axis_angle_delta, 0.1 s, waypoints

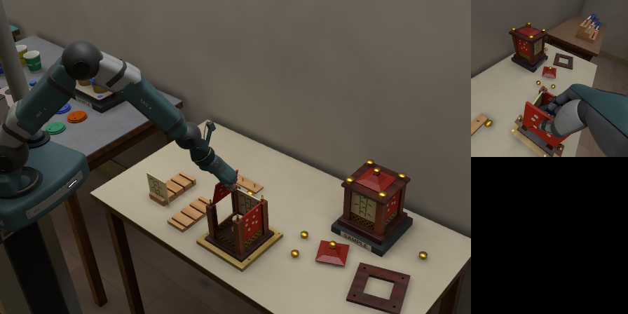R 461 424 227, -30 42 -86, 93 -6 -36, 2, tips 16 38 125, 24 56 125, 7 55 125. Base. Camera 1328 -723 1361, -47 66 -59, 84 54 -7

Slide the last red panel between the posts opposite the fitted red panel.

position: -1.4 0.3 -0.5; rotation: 0.00 -0.43 0.90 3.6; gripper: 0.0; thumb: -0.1 0.6 -0.2; index: -0.1 -0.3 -0.1; middle: 0.0 -0.2 -0.1
base: -0.1 0.0 0.1
